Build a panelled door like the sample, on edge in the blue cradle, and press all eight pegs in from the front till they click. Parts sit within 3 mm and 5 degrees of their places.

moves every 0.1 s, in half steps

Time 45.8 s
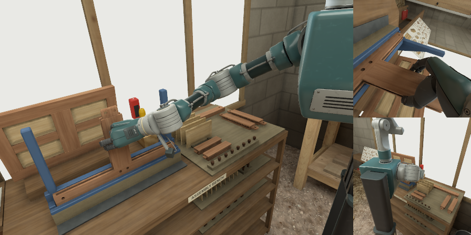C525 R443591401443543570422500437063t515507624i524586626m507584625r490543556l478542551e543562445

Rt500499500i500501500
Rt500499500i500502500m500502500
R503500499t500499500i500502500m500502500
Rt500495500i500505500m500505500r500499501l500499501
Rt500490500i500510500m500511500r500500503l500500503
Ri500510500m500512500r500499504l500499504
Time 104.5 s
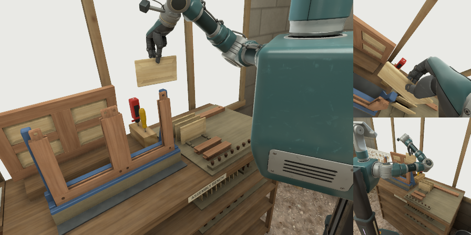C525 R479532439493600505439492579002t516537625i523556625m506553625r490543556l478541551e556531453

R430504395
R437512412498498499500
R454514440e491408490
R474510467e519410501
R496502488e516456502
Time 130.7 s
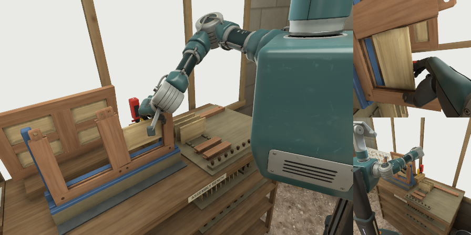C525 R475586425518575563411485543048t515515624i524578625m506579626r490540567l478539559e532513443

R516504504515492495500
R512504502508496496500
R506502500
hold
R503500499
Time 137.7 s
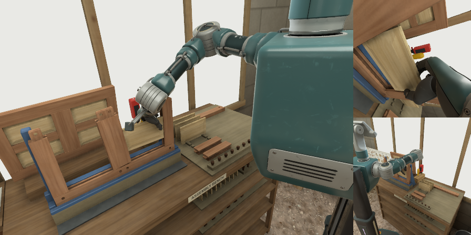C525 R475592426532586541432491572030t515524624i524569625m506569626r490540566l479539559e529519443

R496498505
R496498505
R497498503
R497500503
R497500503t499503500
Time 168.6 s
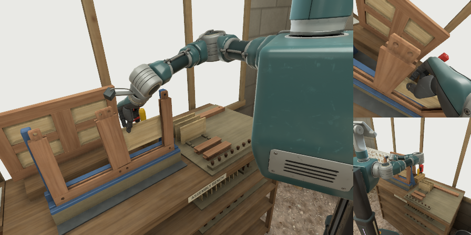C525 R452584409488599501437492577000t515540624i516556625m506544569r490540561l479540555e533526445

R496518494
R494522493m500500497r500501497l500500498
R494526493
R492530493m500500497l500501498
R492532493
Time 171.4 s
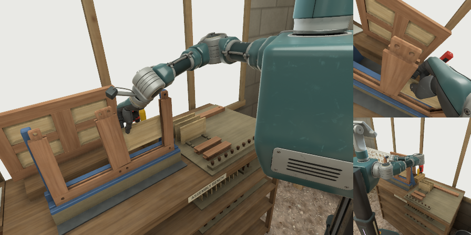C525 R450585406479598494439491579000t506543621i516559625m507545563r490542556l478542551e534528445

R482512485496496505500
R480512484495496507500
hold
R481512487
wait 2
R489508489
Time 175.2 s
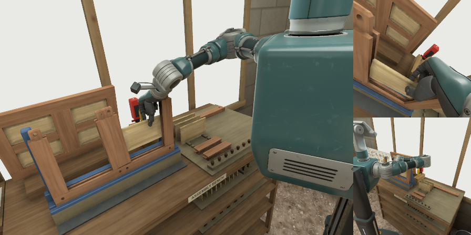C525 R468586423490600501438493578005t515532624i515561626m506544574r490540566l478539559e554526452

Rt500504500i501494500
Rt500504500i501494500
Rt500499500i501495500
Rt502516494i503483493m500500499r500500499l501500499
Rt504532485i506469482m500500497r500500497l501500497
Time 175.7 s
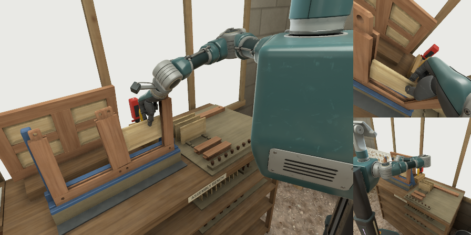C525 R468586423490600501438493578000t515534625i517554626m506544574r490540566l479539559e554526452

Rt506544474i509461471
R501500496499500504500t506542475i509461472m500500497r500500497
R501500496498500506500t506542475i509461473m500500497r500500497l500500498
R501500496496500505500t506541476m500500497l501500498
R501500498496500505500i509459472m500500497r500500497l501501498
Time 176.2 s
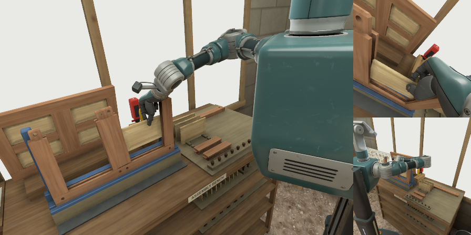C525 R468586423488599499438493578000t515537623i516555625m506544569r490540561l479539555e555526453

R501500498496500505500m500500497r500501497l500501498
R501500498496500505500
R501500498496498505500m501500497r500501497l500500498
R501500498500500500500
Rt507540477m500500497r500501498l500501498
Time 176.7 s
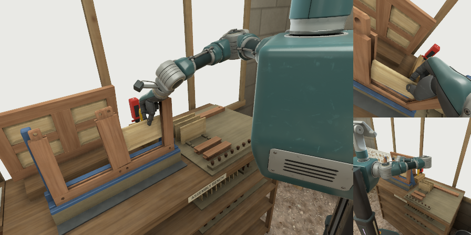C525 R468586423487599498438493578000t515537623i516555625m507544565r490541557l479540552e556527453

hold
R501498496499500502500
Ri509459472m500501499r499502499l500501500
R500498496499500504500
R498496495498500506500
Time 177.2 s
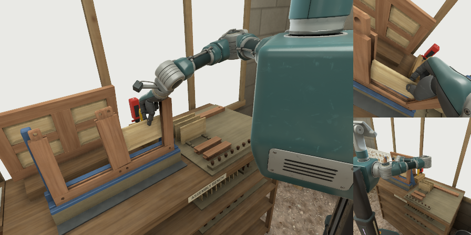C525 R468586423486599498438493578000t515537623i516555625m506545563r490543556l478542551e556527453

R496494494495500507500
R495492492495500509500
R493492491495500509500
R493492491495500509500
R491490490494500511500
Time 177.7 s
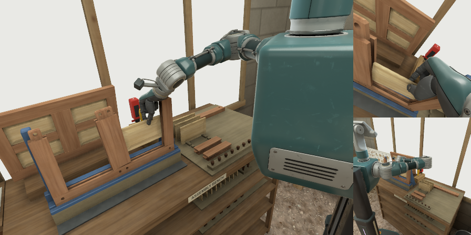C525 R467585422482598495439493579000t512538623i516554625m506545563r490543556l478542551e557527453

R491490490494500511500
R491490490494498511500t511539477
R490488488494498511500
R490486488494500511500
R488486487493500512500
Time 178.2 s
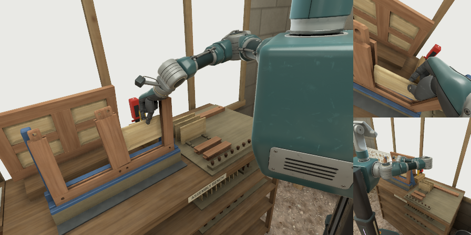C525 R466584422478597492439493579000t511538623i516554625m506545563r490543556l478542551e558528453

hold
R491490490495498509500t514539477i510460473
R491492490
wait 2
R493492491495500509500
hold
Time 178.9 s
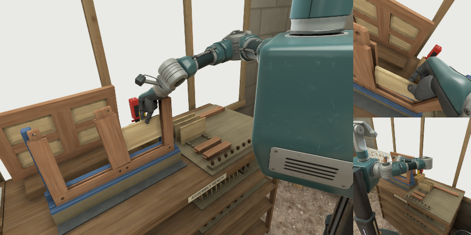C525 R466583421477597491439493579000t511538623i516554625m506545563r490543556l478542551e559528453

R495494492494500511500t515540476
R496492492
R496492494494498511500
hold
R496490494496500511500
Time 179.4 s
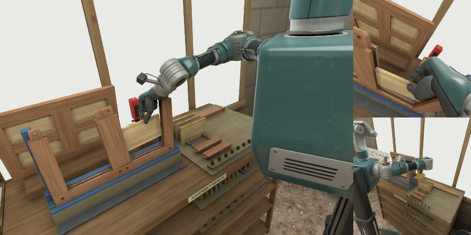C525 R465583421474596488439493579000t514539623i516555625m506545563r490543556l478542551e561528454

Rt512538477i510460473
hold
hold
R501500496
R503500497497500501500
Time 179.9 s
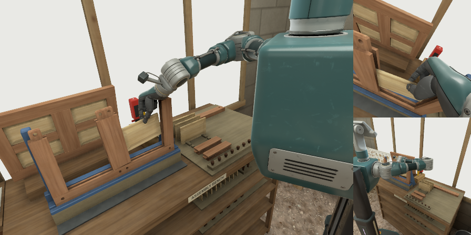C525 R465582421471595488439492579000t514539623i516555625m506545563r490543556l478542551e562529454

R503502499
R503502499497500501500
R503502497497500501500
R504502495496500500500
R504502495496500499500
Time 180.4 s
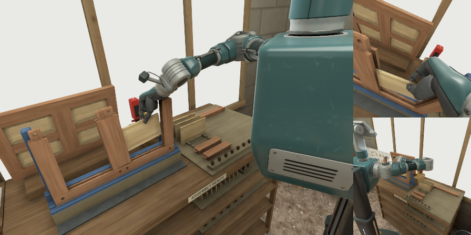C525 R465582421471595486439493579000t515539623i516555625m506545563r490543556l478542551e564529454

R504502495494500498500
R504502495
R504502495494498498500
R505502493
R505500493494500498500
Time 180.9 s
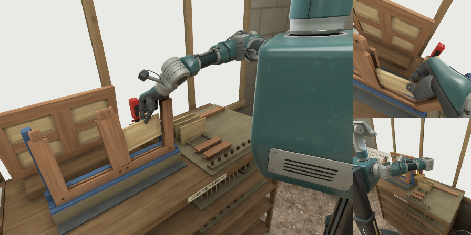C525 R466583420474595482438497578000t515539623i516554625m506545563r490543556l478542551e564529454

hold
hold
hold
R501500496499500502500
R501498496
R501496496497500503500
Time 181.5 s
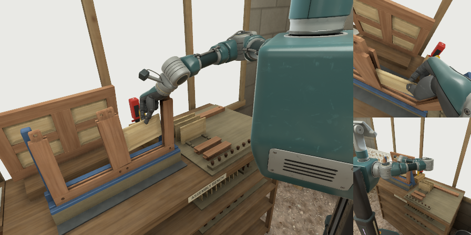C525 R466583420474595481438498579000t515539623i516554625m506545563r490543556l478542551e564529454

R500494496
R500492496497500503500
R500490496496500505500
hold
R501494496
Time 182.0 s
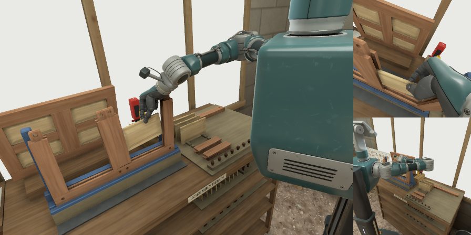C525 R466582419471594479438499579000t515538623i516554625m506545563r490543556l478542551e565529454

hold
hold
R501492496
R501490496497498503500
R501490496496498505500
R502492494494500504500
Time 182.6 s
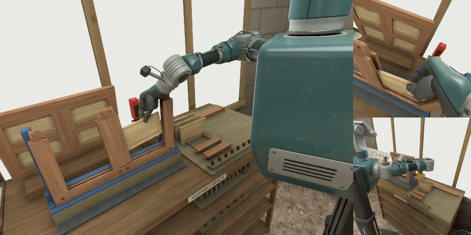C525 R466581419470593478438499578000t515539623i516555625m506545563r490543556l478542551e566529454

R500490494492500504500
R500490494492498504500
R501490492492498504500t512538477
R503490493492498504500
R503490493
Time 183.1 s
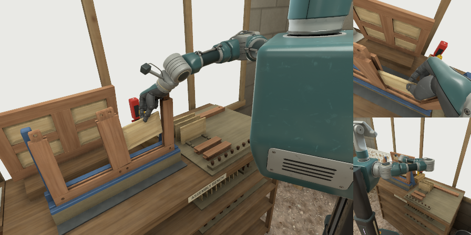C525 R466580418470592474438502578000t515538623i516555625m506545563r490543556l478542551e567529454

hold
hold
hold
R501498498498498499500
R501498498501498496500
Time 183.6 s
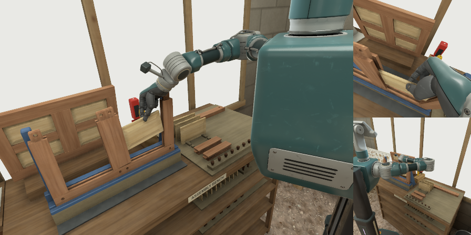C525 R466579418471592473437503578000t516538623i516554625m506545563r490543556l478542551e567528454

R501498498504500495500
R501498496504500495500
R501500498505500493500e492488499
R501500498505500493500
R500500500505500491500
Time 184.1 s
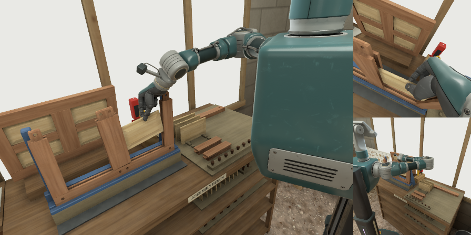C525 R466579419477595478437503578000t517538623i516554625m506545563r490543556l478542551e564526454

R500500500505500491500
R498500499505500491500
R499500497505500491500
R499500497505500491500t508538478i510460472
R499500497505500493500
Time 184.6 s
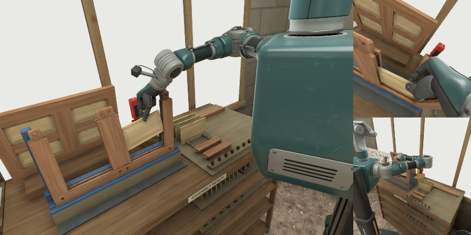C525 R466580419484597483437504578000t517538623i516554625m506545563r490543556l478542551e559525453

R499500497505500493500
R500500500505500493500
R501498498504502495500
hold
hold
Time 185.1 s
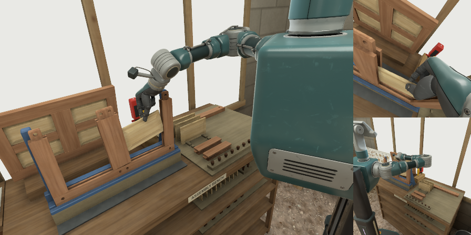C525 R466580420488598486438504578000t517538623i516554625m506545563r490543556l478542551e557524453

R501498498
R501500498
R501504498501500496500
R501508496504500495500
R501510496504500495500
R501512498504500495500
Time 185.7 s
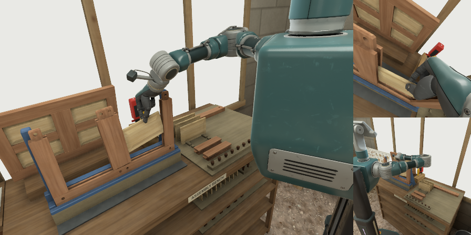C525 R466582420490599488438504578000t517538623i516554625m506545563r490543556l478542551e555524453

R501512498504500495500
R501512498504500495500
R501510496504500495500
R501510496504500495500
R501512498502500494500
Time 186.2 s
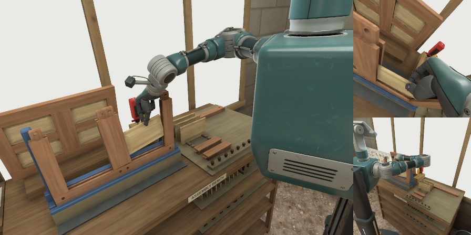C525 R466585420495599491438504578000t517538623i516554625m506545563r490543556l478542551e552525452

R501512498502500494500
R501510498
R503510497
R503512497
R503512499t507538478i510460472
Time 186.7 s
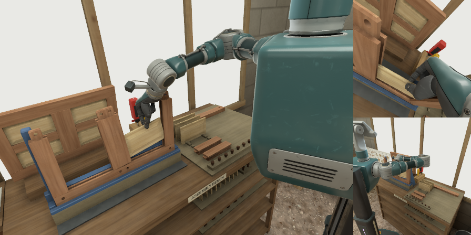C525 R466588420496600491438505578000t518538623i516554625m506545563r490543556l478542551e551526452

R501512498
R501510498e498498499
R501510496
R503508499
R503512497
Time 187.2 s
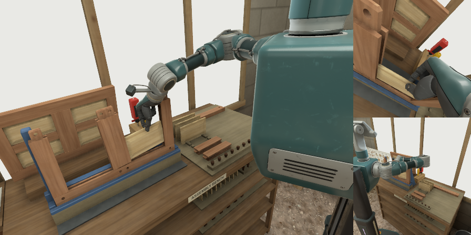C525 R466591420496600491438505578000t517538623i516554625m506545563r490543556l478542551e551527452

R503512499
R503510499
R504508500
R506510500t506538478
R508510501
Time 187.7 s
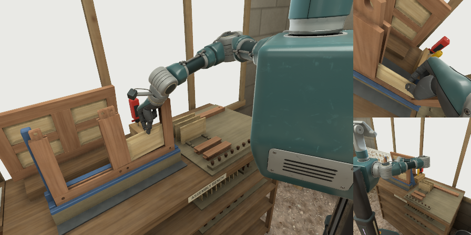C525 R467594421496600491438505578000t517538623i516554625m506545563r490543556l478542551e552528452

R507508503
R507508503
R506508502
R506508500
R504506500
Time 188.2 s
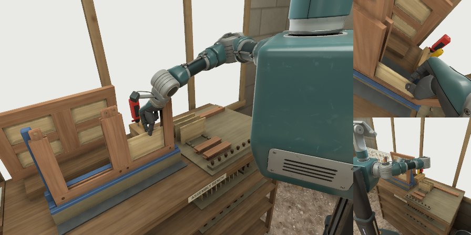C525 R468596422496600491438505578000t518538623i516554625m506545563r490543556l478542551e553529452

hold
R503502499
R501498498t505538478i510459471
R503498499
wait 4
R503500499
R501502498t503529486i507467480
Rt501511496i502488495
Rt500499500i500501500
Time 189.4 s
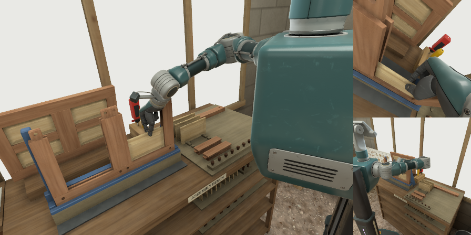C525 R468597422496600491438504578000t517537624i516554625m506545563r490543556l478542551e553530452

Ri500502500
Rt500499500i500502500
Rt500499500i500502500
Rt499495500i499506500m500500502r500499501l500499501
Rt499491500i499510500r500499502l500500503
Rt498493500i499508500m500499507r500498506l500499504
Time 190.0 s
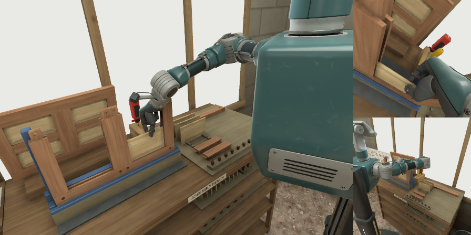C525 R468597422497600491438505578007t517531624i516562625m506545564r490542557l478541552e553530452

Rm500497506r500499504l501498506
Rm500499507r501497504
Rm500500505r500498503l501500502
Rt500497500i500503500r500499503l500500502
R500494496
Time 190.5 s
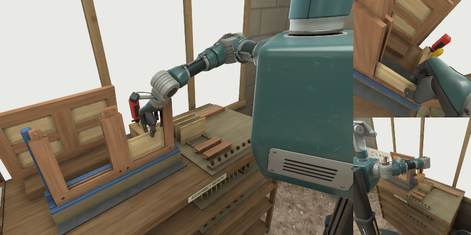C525 R468597422497600491438505578014t515526624i515567625m507543573r490539563l478540558e553530452

R498488495
R494476493m500500501r500501501l501499501
R493466491t500496500i500504500r500501501
R493458491t500495500i500505500r500501501
R493456491r500500501
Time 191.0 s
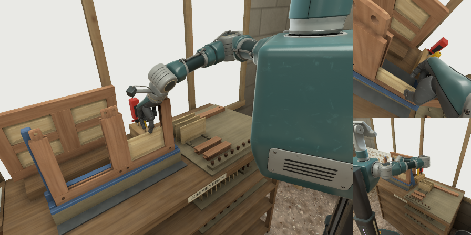C525 R466590421497600491438505578021t515522624i515572625m507543574r490540565l479539560e552527452

R495464492r500500501
R498476495
R499488497
hold
hold
hold
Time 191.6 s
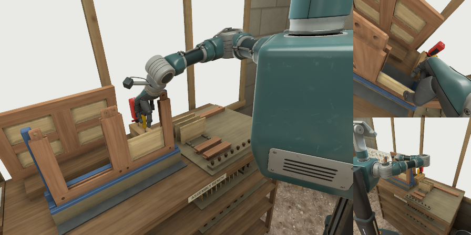C525 R465585420497600491438505578024t515520624i515574625m507543574r490540566l479539560e551525452

Rt500496501i500505501m499500504
R501500496t499487502i502515502m499505522
Rt500477501i504524501m498522542
Rt500474498i506524498m499552543
Rt500481497i507516497m500556527
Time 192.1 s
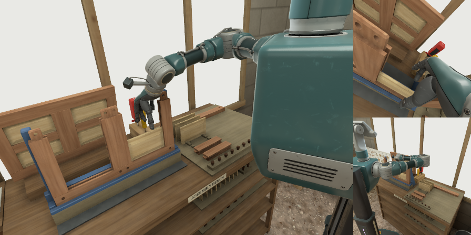C525 R465585420497600491438505578080t515494624i520600626m504578623r490540566l479539560e551525452

Rt500490498m503537508
Rm502518500
hold
Rm500504500
R501498496502500501500t500502501i500497501m500496500
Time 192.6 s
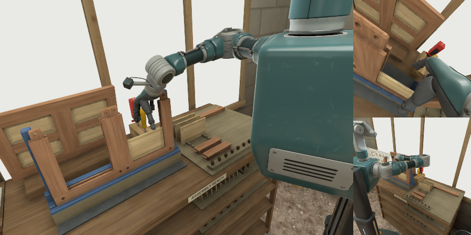C525 R465585420497600491438505578096t515488623i524605624m506606625r490540566l479539560e551525452

R500490496504502500500t500508501i500492501m500490500
R496478492509502499500t500512501i500488501m500488500
R493458491511504498500t500513501i500489500m500488500e481474495
R493440491513504499500i500490499m500488500e481462493
R496420494511504498500i500490500m500488500e485456490
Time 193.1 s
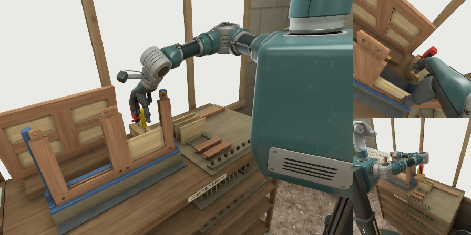C525 R464575419497600500440498580069t515504626i524588625m506588625r490540566l479539560e547520450

R502408501511504498500t500503498i500488500m500488500e498458495
R514406514t500508499i500487500m500488500e518458498
R529414526t500510500i500488500m500488500
R548432543t500511500i500488500m500488500
R563450555t500511500i500488500m500489500
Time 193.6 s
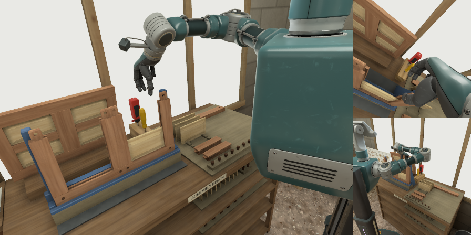C525 R472554427498600504442496581039t515515625i524569626m506569625r490540566l479539560e554511451

R572470563t500511500i500494500m500495500
R574486566t500511500i500496500m500496500
R569498560m500499500
R558504550t501509498i499493498m500494498r500500499l500500499
R542504535t500501500i500499500m500499500r500501500
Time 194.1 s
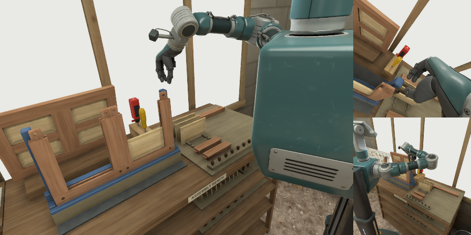C525 R489552443498600503442496581017t516529624i523561625m506561624r490540566l479539560e579517453

R526502522t500504499i500499499m500499499
R514500509t501513496i499495498m500495498r500500498l500501498
Rt500499500i500501500m500501500r500499500l500500501
Rt500504499i500499500m500498500r500500499l501500500
Rt499494503i501505502m500505502r500500501l500500501
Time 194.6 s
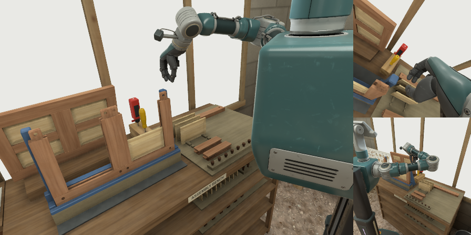C525 R492552445498600504441496581011t516534623i523560624m506560624r490540565l479539559e584519453

R503502499m500503501
R508508507502500501500r500500501
R518520520t500499500
R532542535501500503500
R541564550501500503500
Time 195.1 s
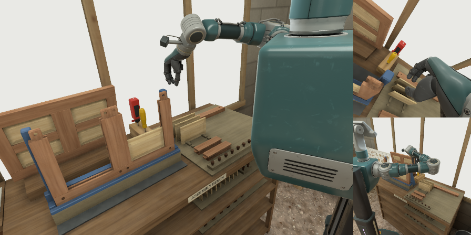C525 R495557450498600504442495581018t515531624i524563626m506563625r490540566l478539559e590522452

R545582555
R544594555501498503500
R541600550503500503500
R540602547
R538604546
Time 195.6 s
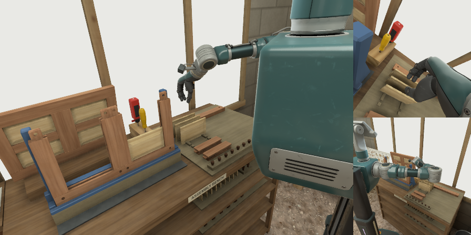C525 R507584466496600506442493581018t515531624i524563626m506563625r490540566l478539559e606529447

R535606543501500503500
R533604538503500503500
R529594532
R520570520
R511546511
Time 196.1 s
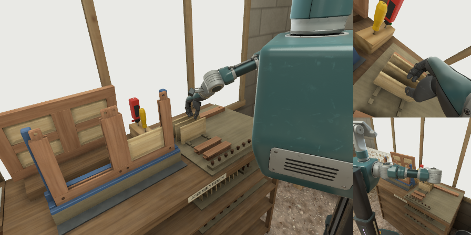C525 R514608475495600507441491581018t515531624i524563626m506563625r490540566l478539559e609531446

R505522504
hold
hold
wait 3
R501496498
hold
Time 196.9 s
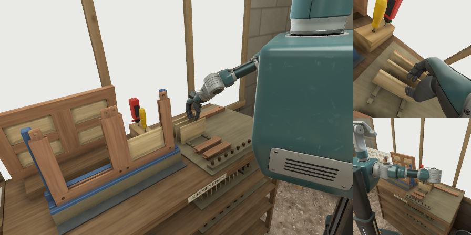C525 R515610476495600507441491581018t515530624i524563626m506563625r490540566l478539559e608531446

hold
hold
R499506497500498500500
R498516499
R498528499
R498532499
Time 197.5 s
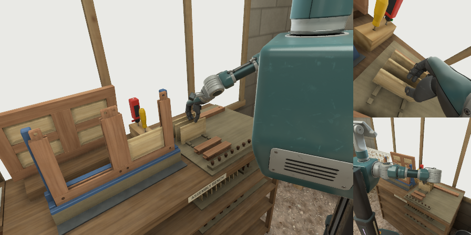C525 R514613476495600507441491580018t515531624i524563626m506563625r490540566l478539559e607531446

R499528497
R501520496
R501510496
hold
hold
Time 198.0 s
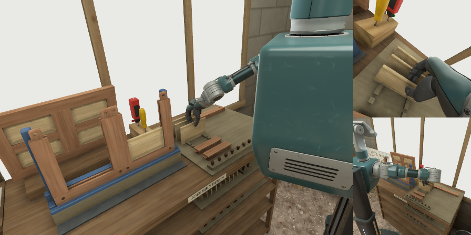C525 R514618476495600507441491580018t515531624i524563626m506563625r490540566l478539559e605532447

Rt500503500i500496500m500498500
Rt500505500i500494500m500496500
Ri500494500m500496500
Rt500504500i500494500m500495500
Rt500504500i500494500m500495500
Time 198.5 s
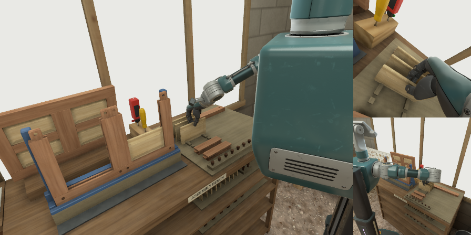C525 R514618476495600507441491580008t515535624i524557626m506559625r490540566l478539559e605532447

Rt500502500m500495500
Rt500499500i499499499m500495500
Rt500503499i499497499m500499500
Rt501511497i498494498m500498498r500500499l501500499
Rt502519494i498490497m499495497r500500497l501500497
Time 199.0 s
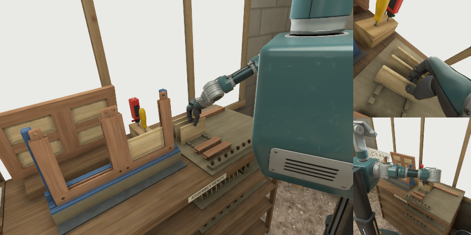C525 R514618476495600507441491580005t515535625i524554626m506555625r490540566l479539559e605532447

Rt502523491i497488495m499492495
R501492498t502521492r500500497
R501482498t502521492m500491496r500500497l501500498
R499470497i498488495l501500498
R500462496r500500497l500500498
